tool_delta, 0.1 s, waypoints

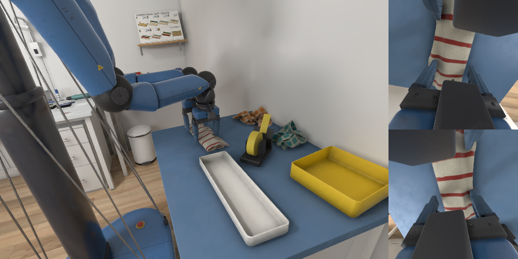R 13 365 723, -5 99 13, 93 0 36, 79. L -25 366 823, 5 99 -13, -94 0 -35, 76. Base. Camera 397, -4 42 91, 100 10 0

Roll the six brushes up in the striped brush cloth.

R498500512499500500500 L498502511502500500500 B500501500
